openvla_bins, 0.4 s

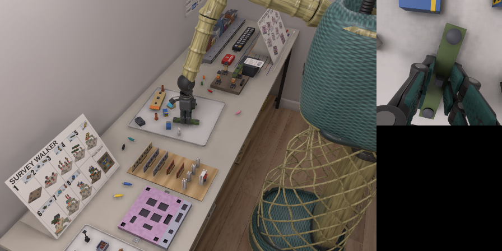R -12 -34 1796, -1 75 66, 16 -65 74, 24. Base. Camera 1188, 1 -75 -66

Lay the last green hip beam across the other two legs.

156 71 145 127 97 102 0 128 128 128
